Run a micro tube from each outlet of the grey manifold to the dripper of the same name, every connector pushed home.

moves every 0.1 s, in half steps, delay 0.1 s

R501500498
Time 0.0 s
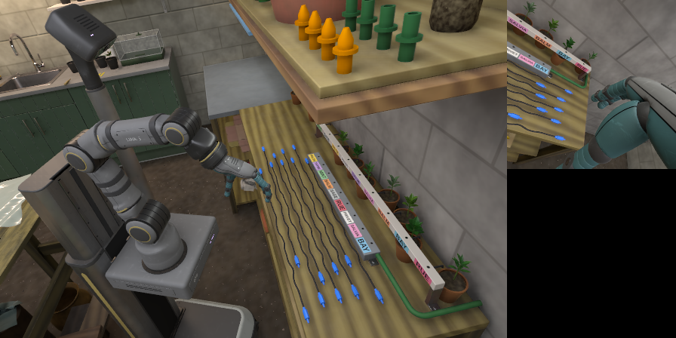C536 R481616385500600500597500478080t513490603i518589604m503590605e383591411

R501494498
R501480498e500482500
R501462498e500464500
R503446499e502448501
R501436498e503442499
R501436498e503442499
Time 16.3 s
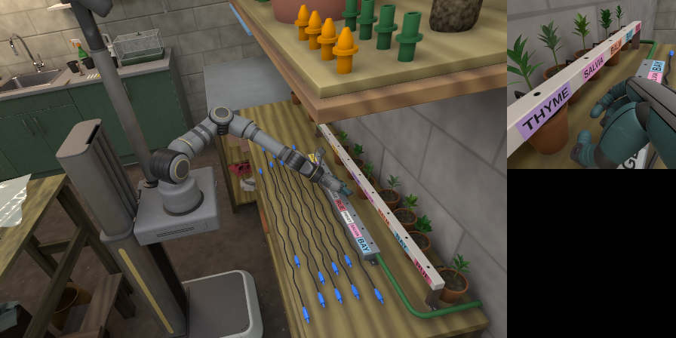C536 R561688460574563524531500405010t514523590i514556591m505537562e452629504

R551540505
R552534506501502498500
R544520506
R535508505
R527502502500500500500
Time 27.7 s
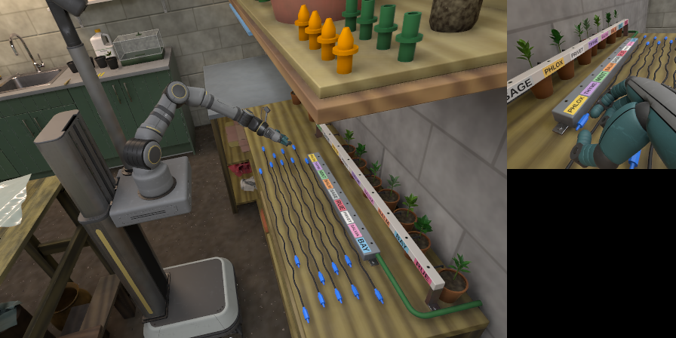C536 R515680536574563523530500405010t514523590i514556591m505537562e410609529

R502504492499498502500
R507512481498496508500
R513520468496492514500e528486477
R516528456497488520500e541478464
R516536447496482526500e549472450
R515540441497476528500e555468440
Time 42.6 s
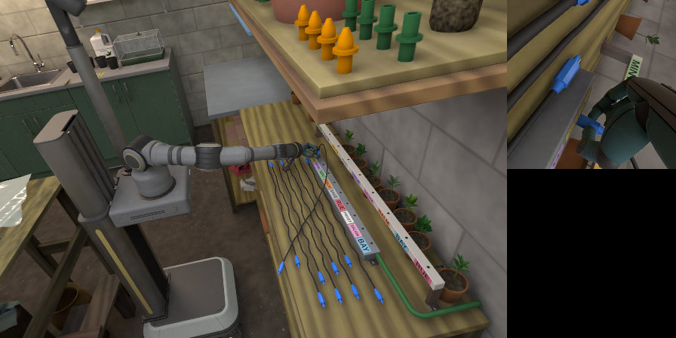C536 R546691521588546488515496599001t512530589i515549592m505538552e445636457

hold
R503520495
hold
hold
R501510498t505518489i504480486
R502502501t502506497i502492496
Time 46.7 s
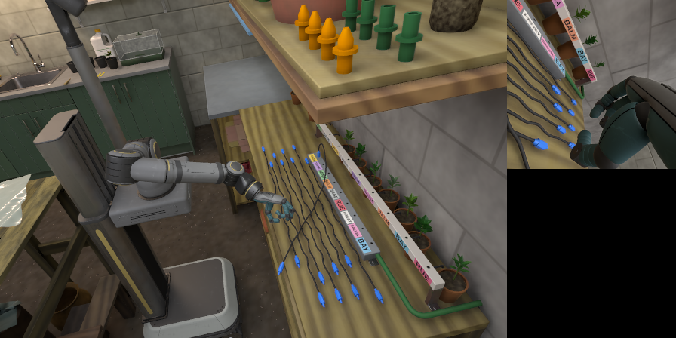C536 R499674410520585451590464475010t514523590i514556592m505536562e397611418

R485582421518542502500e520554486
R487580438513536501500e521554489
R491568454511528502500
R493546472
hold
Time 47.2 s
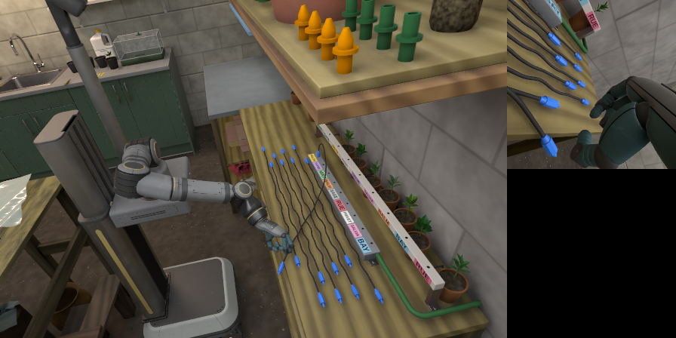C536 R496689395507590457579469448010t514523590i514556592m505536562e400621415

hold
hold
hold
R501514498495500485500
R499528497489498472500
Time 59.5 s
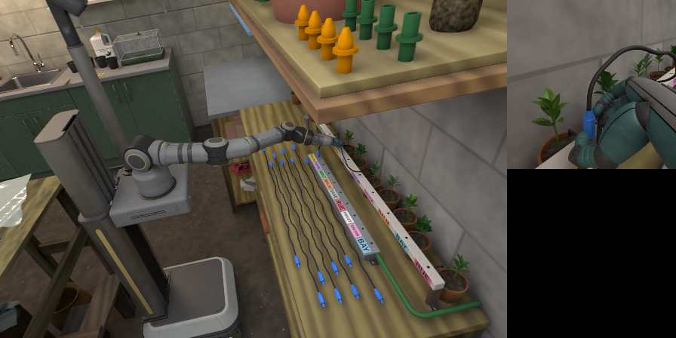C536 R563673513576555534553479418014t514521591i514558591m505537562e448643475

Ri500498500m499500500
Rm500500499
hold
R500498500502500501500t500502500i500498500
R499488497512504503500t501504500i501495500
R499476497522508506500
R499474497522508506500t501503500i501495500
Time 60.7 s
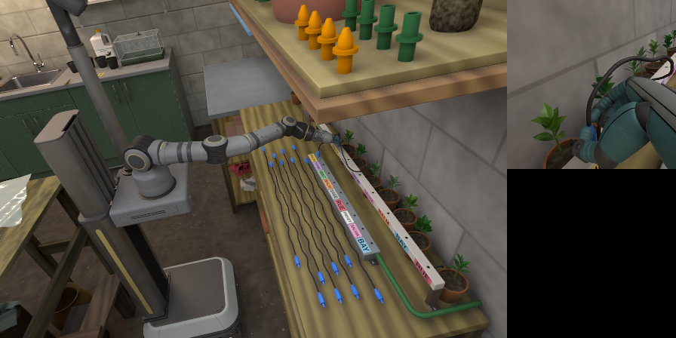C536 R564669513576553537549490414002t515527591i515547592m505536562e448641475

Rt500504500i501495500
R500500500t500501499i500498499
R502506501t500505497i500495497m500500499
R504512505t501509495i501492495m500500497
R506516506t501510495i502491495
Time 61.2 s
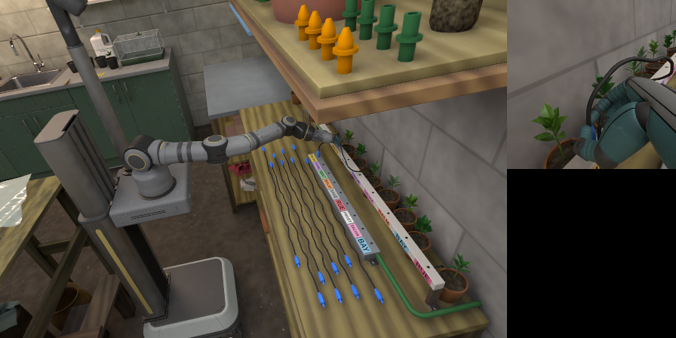C536 R564669513576553537549490414000t515528591i516544592m505536562e448641475

R506522506t501511495i502491494m500500497
R506526506t500510496i502491495m500500497
R505532503
R505532503m500500497
R503534502
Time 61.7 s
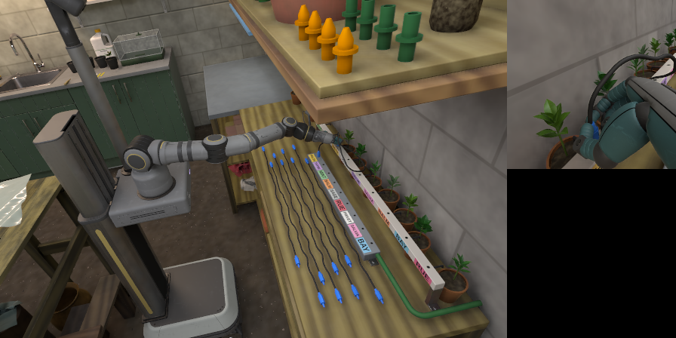C536 R564671514577553537549489414000t516530589i516544590m506536557e448642478

hold
Rm500500498
hold
hold
R501508498t499507498i501493497
R500494496t499502500i500500499m500500503
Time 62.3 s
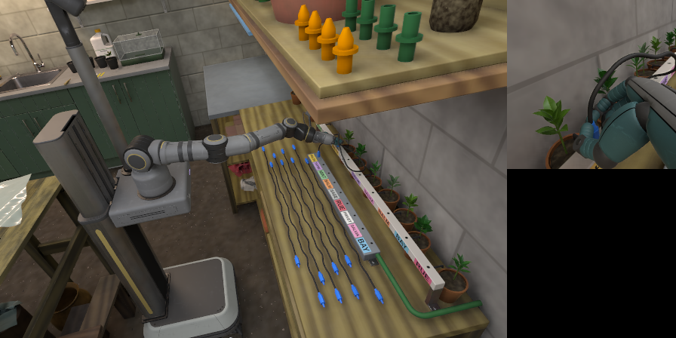C536 R565672514576553537549489414000t516530589i516544591m506536554e448643479

R500492496t498495502i499509501m500500504
Rt498493502i498511501m500500508
R497494493t498492501i498511500
R491494492t499496500i499505500
R479492485
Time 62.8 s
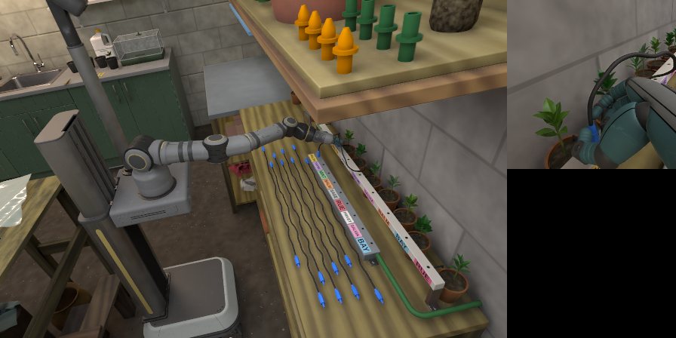C536 R565671514576553537549490414008t514524591i515555592m506536561e448642478

R466486479e499496436
R446470469495500509500
R427456462488498519500
R409462453478492524500
R394478447469484523500
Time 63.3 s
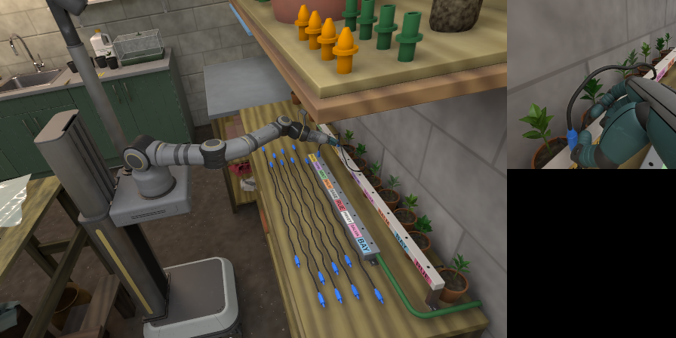C536 R557667509574557536550489414011t514523590i514556591m506536562e447639465

R387496443465478523500e458462385
R385504439460476523500e451466392
R386508433459474524500
R393510425459474524500
R406514412459474524500
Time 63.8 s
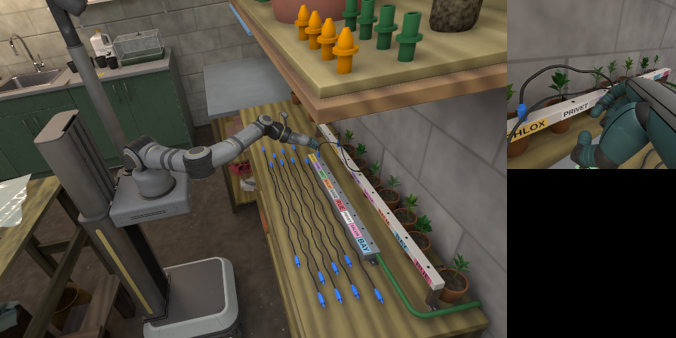C536 R535665498560574529563479425011t514523590i514556591m506536562e439631443

R421518400460474523500e424458421
R440520388460474523500e422462429
R456522381460474523500e424466440
R472522377460474523500e431466453
R483522375460474523500e438468464
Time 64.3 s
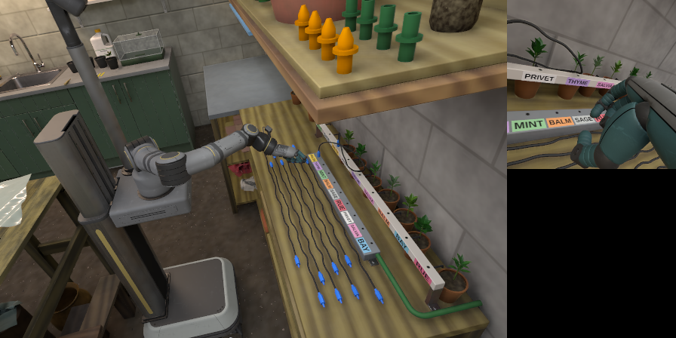C536 R519669478543589516578472444011t514523590i514556591m506536562e424623427

R491522373460476523500e446470474
R495520377463476522500e455472482
R498514412473482517500
R498508450485490509500
hold
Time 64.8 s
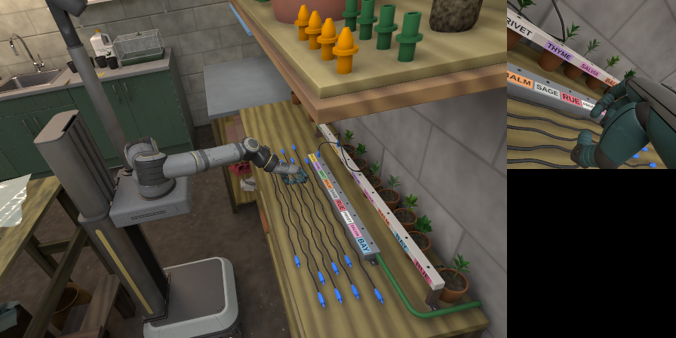C536 R516673454528596498590473465011t514523590i514556591m506536562e413617422

hold
hold
hold
R501500498
R501510494496498502500
R500532477489492510500
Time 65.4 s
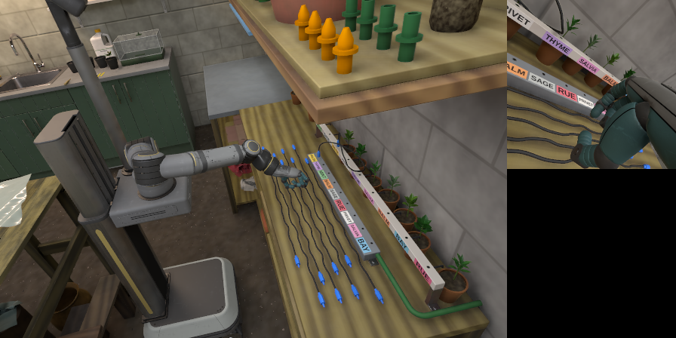C536 R515674451526596496591474468011t514523590i514556591m506536562e412616421

R497562451479482520500e508486510
R491588415466472528500e511476516
R486596374456466534500e513464524
R480586338449462534500e513458529
R477556312446462530500e510456530
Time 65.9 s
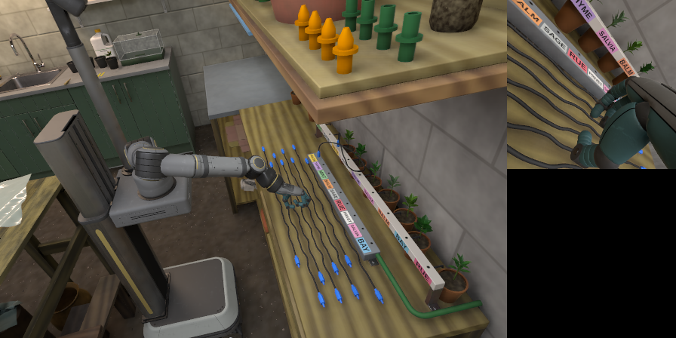C536 R513688436512597480598485486011t514523590i514556591m506536562e414614423

R477522305446464523500e507458528
R478492318451470515500e503462525
R482476353459476510500
R488476401472484507500
R494484449485492502500
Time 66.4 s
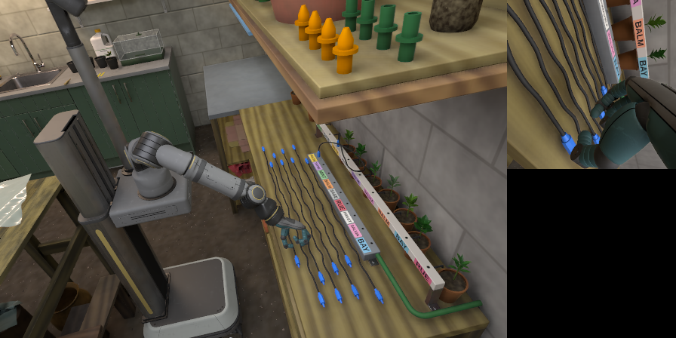C536 R508691401507587451599499511011t514523590i514556591m506536562e416606429

hold
hold
hold
hold
hold
hold
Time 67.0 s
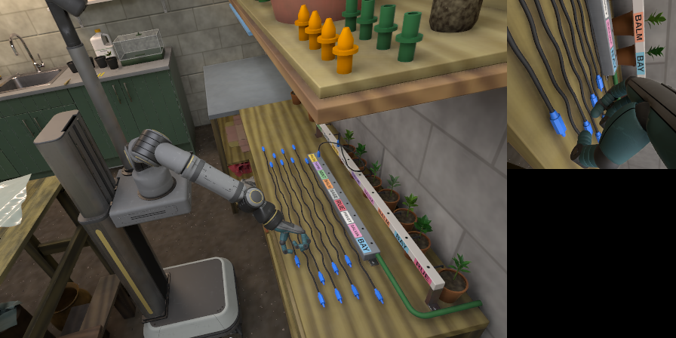C536 R508690397507585448599500513011t514523590i514556591m506536562e415605429

hold
R501498503
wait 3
R500526500
R501550498
R501562498
R501554498499498502500
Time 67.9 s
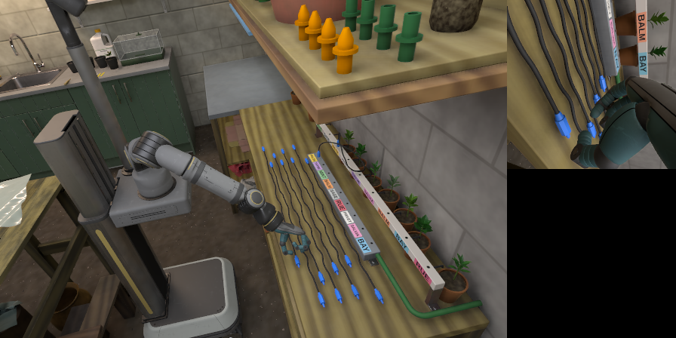C536 R508693397507585448599500513011t514523590i514556591m506536562e416607428

R500536500
hold
R499508502500500500500
hold
hold
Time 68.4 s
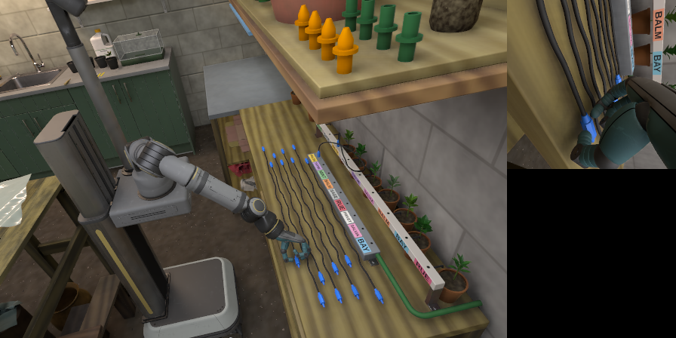C536 R508700396507585447599500514011t514523590i514556591m506536562e417612426

R502500501
Rt501502500i500497500
R503500499500502500500t501505500i501495500
R503500499
Ri500495500
Ri500495500
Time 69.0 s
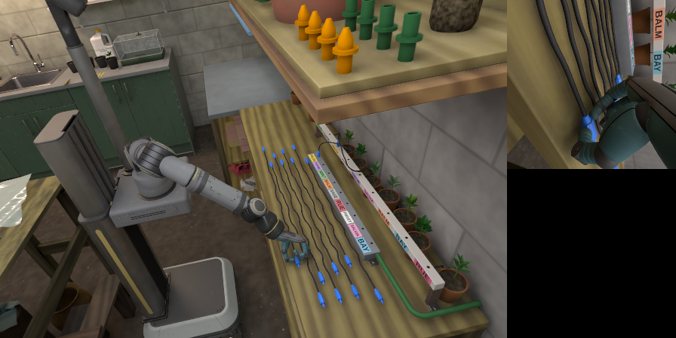C536 R508700396507585447599500513005t515526590i515552592m506536562e417612426

Rt500498500
Rt500504497i501494496m500500499
Rt501512493i502488492m500500497
R501496498t503519489i504484488
R503480499504502498500t502518490m500500497e493490500
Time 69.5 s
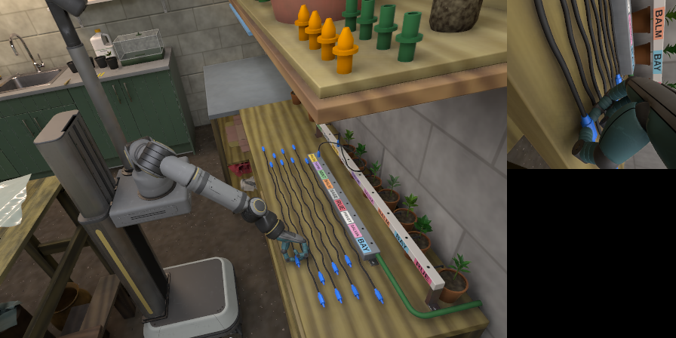C536 R508700396507585447599500513003t515527590i517548591m506536561e417612426

R502462501509504496500t503519490i499483488m500500497e491476506
R507446507521510492500t503517492i502484489
R516438517531514488500t502512495i502487493m500500497
R526440526540518485500t502508497i501491495
R536446534544520482500t502507497m500500497
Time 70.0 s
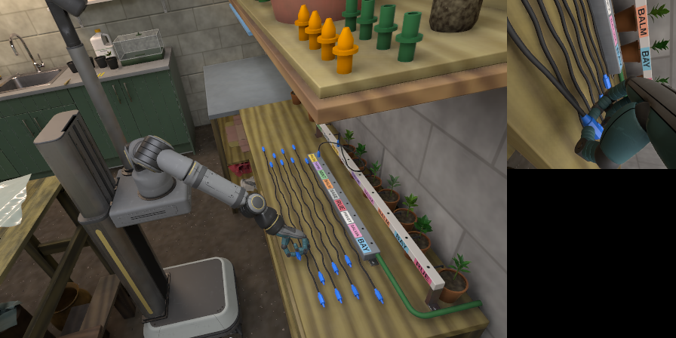C536 R509694397508589455600496509001t513529589i516549591m506536557e416608428

R541454540545522483500
R543462545545522483500m500500498
R543468548545522483500
R545472549545520483500
R545474549546520482500t501510495i502489494m500501499
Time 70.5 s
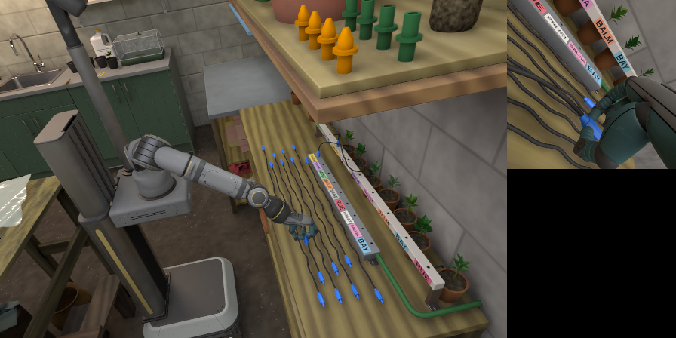C536 R517685406514597482598484491002t514528590i515548592m506537554e415608427

R547478550546520482500t502511495i503488493
R547480550546522482500t502512494i503487492
R546482552545522483500t502513493
R546484552545520483500
R547488553545520483500
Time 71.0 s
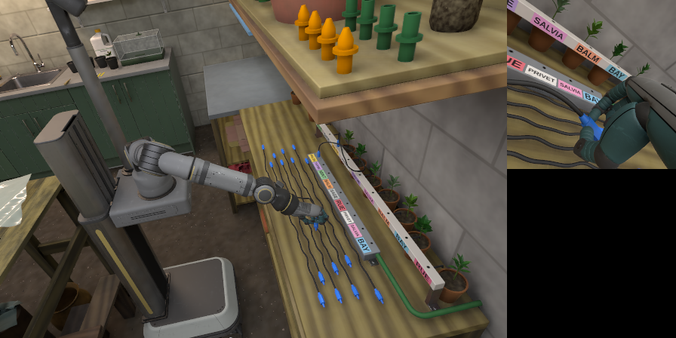C536 R527680417526596510593478470002t514528590i515548592m506537553e417612426

R547492553544520482500
R547496553544522482500
R546500554544522482500
R546502554545520483500
R547506553545520483500
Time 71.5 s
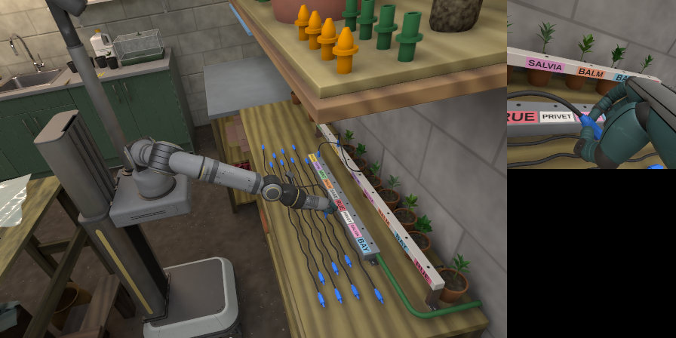C536 R537679428540585533585479451002t514528590i515548592m506537553e423614430

R549510551545520483500
R550512552544522482500
R551516550544522482500
R552516549544522482500e543536541
R553518547544520482500e538550533
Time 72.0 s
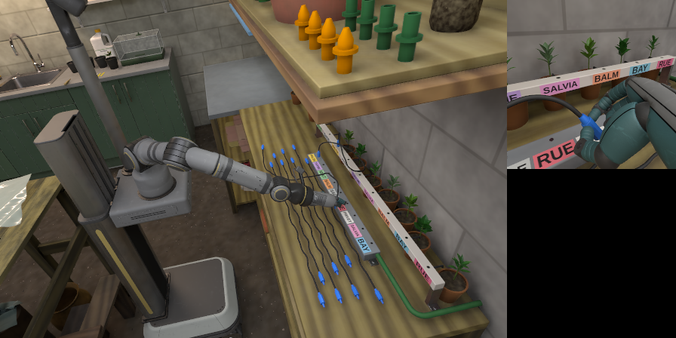C536 R547680439555566550574488434002t514528590i515548592m506537553e432617438

R553520544540518485500e537558532
R548520541534516486500e533554534
R534516528524512491500e524542526
hold
hold
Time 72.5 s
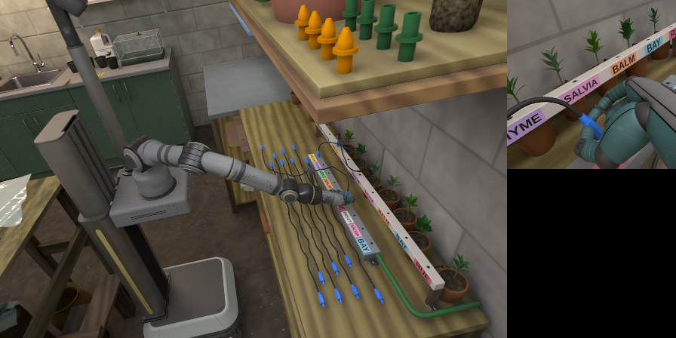C536 R557683447568546558565499424002t514528589i515548592m506537553e439627444

hold
hold
hold
hold
R503508507510502492500
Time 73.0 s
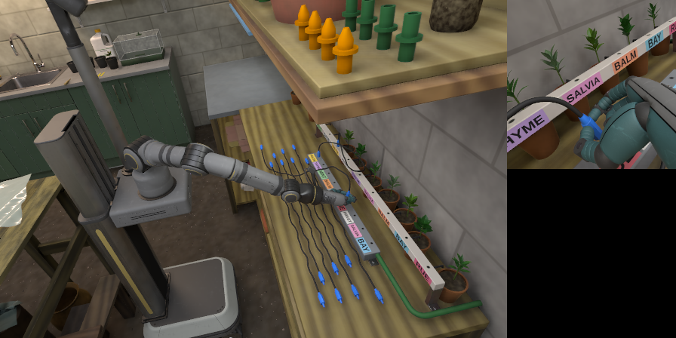C536 R558684448569544558564501423002t514528589i515548592m506537553e440629445

R505516510520504486500
R505518510520504486500
hold
hold
hold
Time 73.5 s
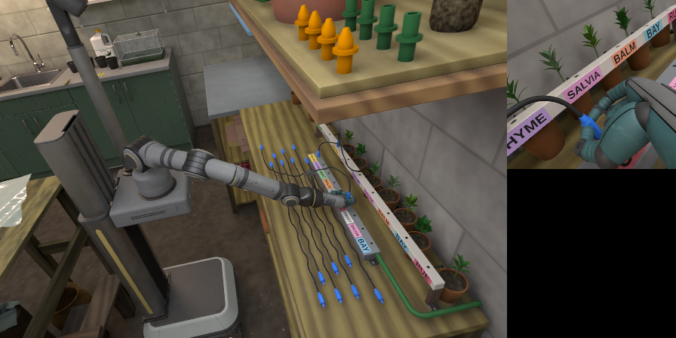C536 R559686449573534560563503422002t514528589i515548592m506537553e440634444

Rt501513493i503487491
hold
hold
R500502500
R499504497500498500500
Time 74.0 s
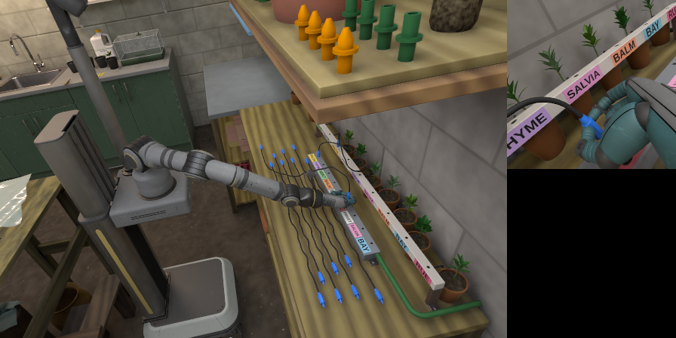C536 R559686449573533560563504422002t513528589i515548592m506537553e440634444

R499508497
R499512497
R497514498
R495510497
R494510494
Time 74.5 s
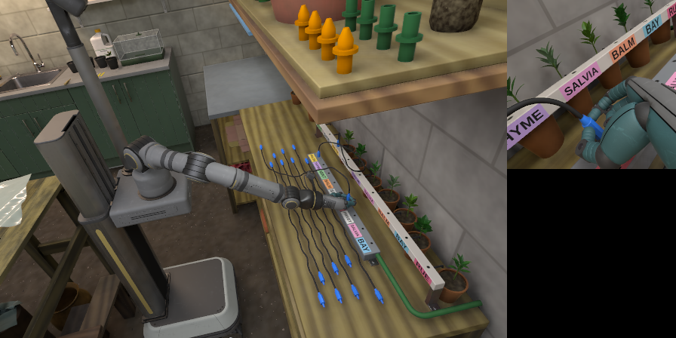C536 R559687449572533561563504423002t513528589i515548592m506537553e439636443

R494510494t502515493i503485490
R494512494t502517491i504483488
R495516497t502518490i504482487
R497516498t502518489
R498516499
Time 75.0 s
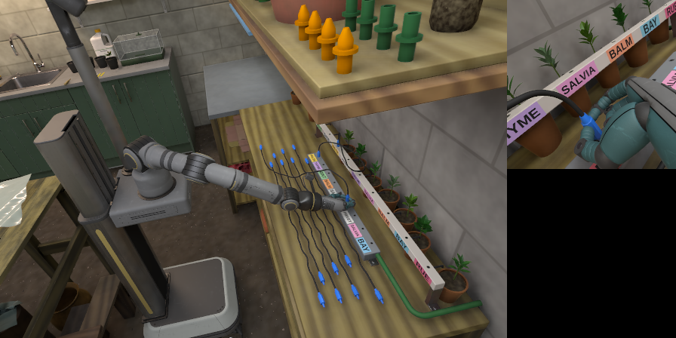C536 R558688449573533561563503423002t514528589i516548592m506537553e439636443

hold
hold
hold
R498512499493500507500t502521487i504480484
R498516499485500512500t503522485i505478482
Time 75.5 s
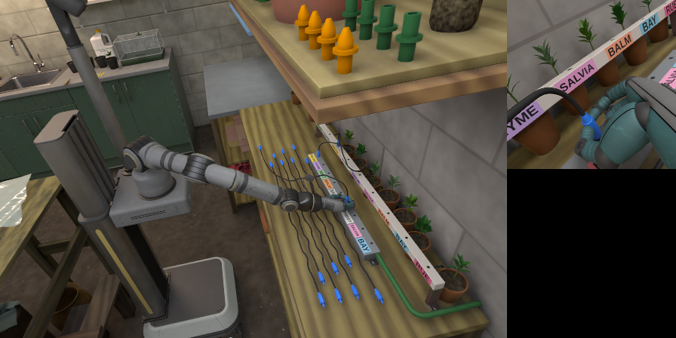C536 R558689449573533561563503423002t514528589i516548592m506537553e439637443

R497520501482500515500t503523485
R499522502482500515500
R497524501487500510500
R496526502
R497528501495500504500
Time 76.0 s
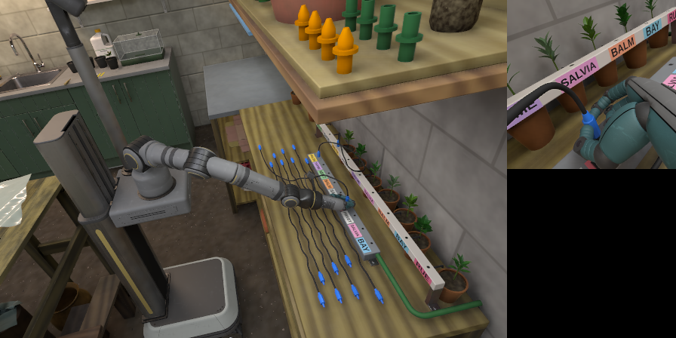C536 R558690449570543557563500422001t515529589i516548592m506537553e441633446

R496530502
hold
hold
hold
R497514498t501515491i503484489
R498506496t500504498i500495498
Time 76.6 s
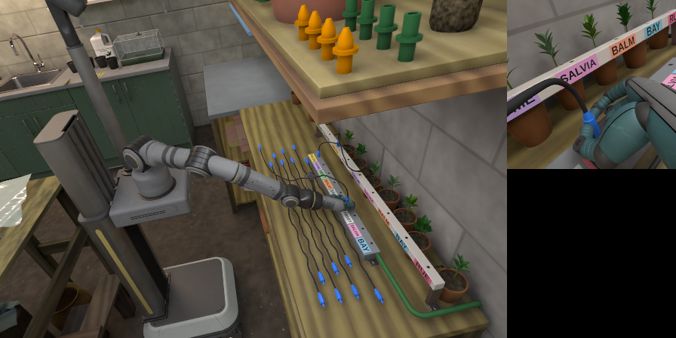C536 R558691449570545556563498422001t516529589i516549592m506537553e441633447

R498504496t500499500i500501500
R498504496t499499500i500501500
R496504495t499498500i500502500
R491500492t499498500i500502500
R482496484t499495501i500506500m500499502e486486477
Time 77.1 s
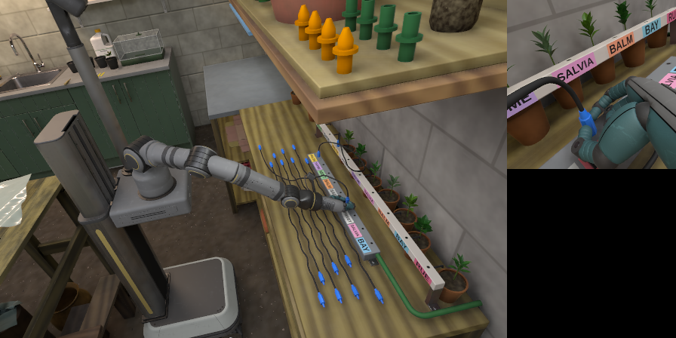C536 R558692448569546556563499422005t516526589i515551592m506537553e441633447

R469486474499500502500t499496501i499505500m500500505
R452468463493500507500t499498501m500500506
R438456460486500515500m500500505
R447462468486500515500m500500505
hold
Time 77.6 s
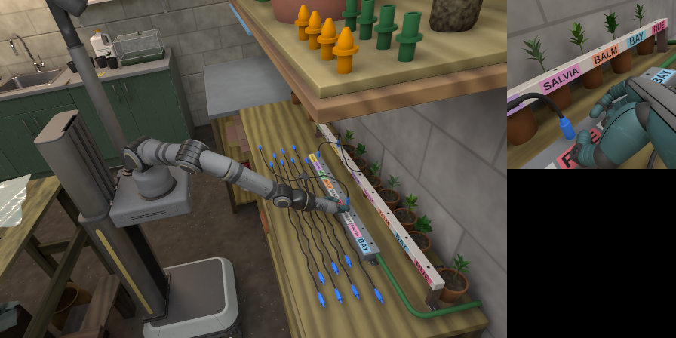C536 R550687442567551554563498422011t515523590i514556592m506537559e437624442

R486492492
hold
hold
hold
hold
B502494500
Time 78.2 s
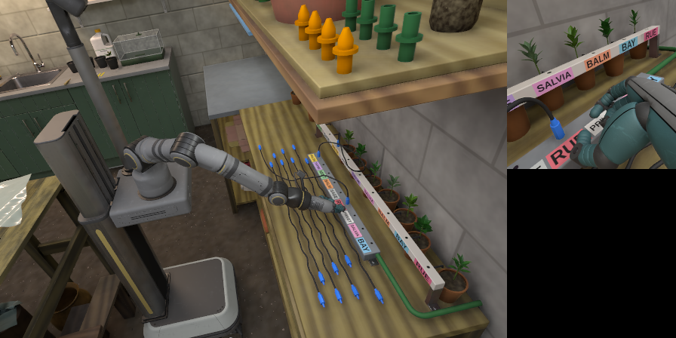C536 R547686440566555552563499422011t515523590i514556592m506537562e435617442

B505484500
B508473500
B510463501
B513454501
B515447500
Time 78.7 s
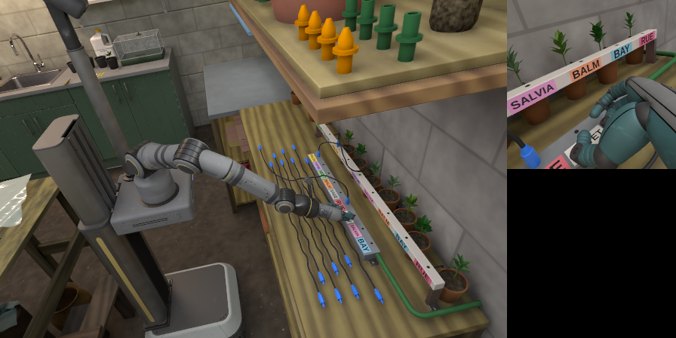C536 R553685429566555552563498422011t515523590i514556592m506537562e440617432

B517441500
B518438501
B518436501
B518437501
B517440501
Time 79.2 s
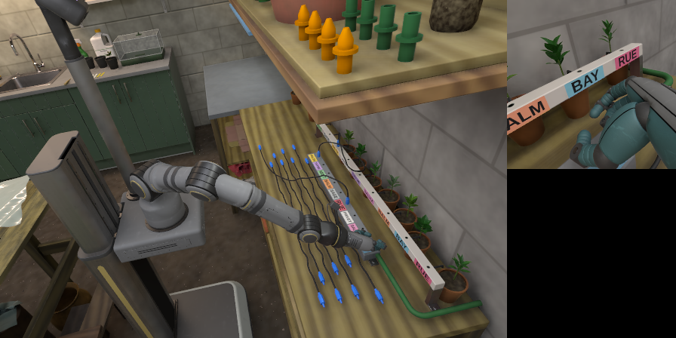C536 R568686398565555552563499423011t515523590i514556592m506537562e454617403

B516445500
B514452500
B512460500
B509470501
B505481500
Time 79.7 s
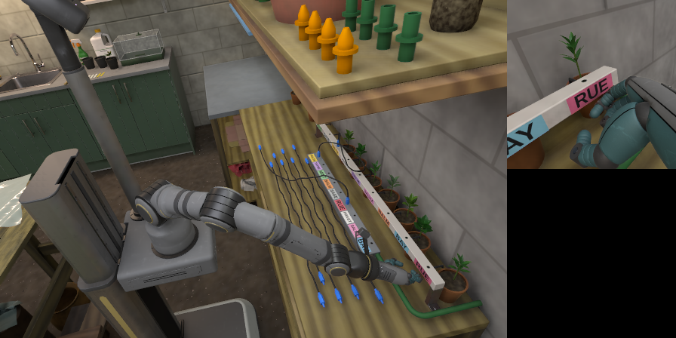C536 R580686373565555553563499423011t515523590i514556592m506537562e467617376

B502492500
hold
hold
hold
hold
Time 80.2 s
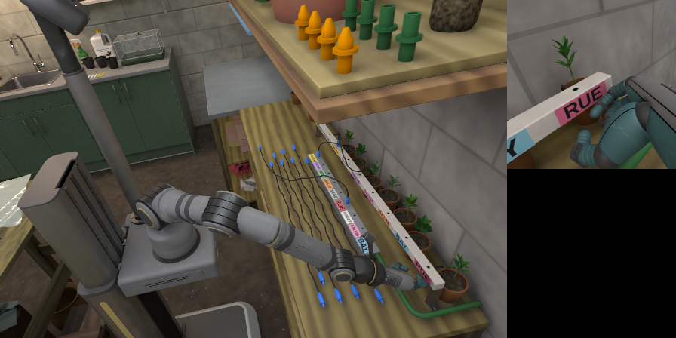C536 R581686371565555553563499423011t515523590i514556592m506537562e469617372

R480478502499496502500
R457452504497494501500
R434424504496490502500
R418408508494488501500
R409398510493486503500e408402478
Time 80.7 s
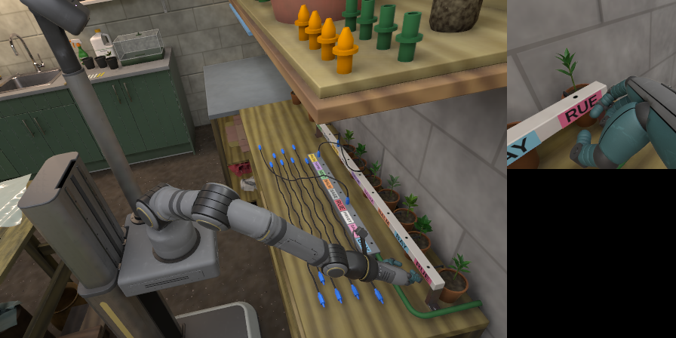C536 R574678371563556554566498425011t515523590i514556592m506537562e465610370

R405394510493484503500e396408478
R402392510493484503500e385420477
R402392510493484503500
R401394516493484503500
R401396524492484505500
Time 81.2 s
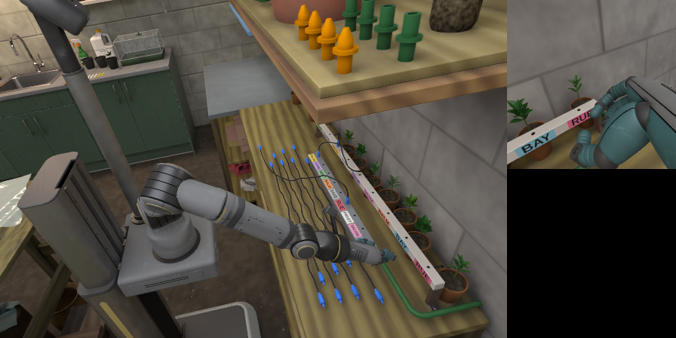C536 R555657373557559557573496431011t515523590i514556592m506537562e445592367

R404404542492484505500
R408412561493484503500
R417430585492484502500
R429450600494484501500
R453472581494488501500
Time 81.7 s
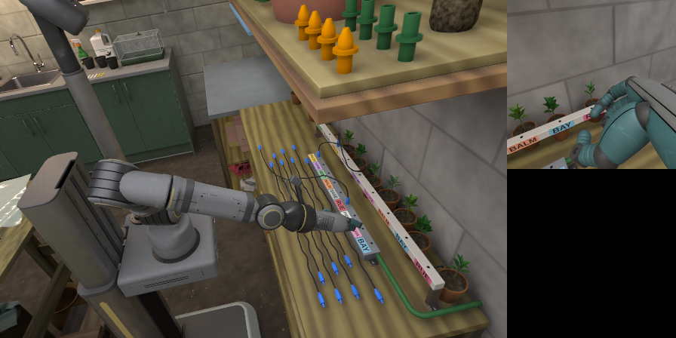C536 R537640384550563560579495439011t515523590i514556592m506537562e421585366

R476488551
hold
hold
hold
hold
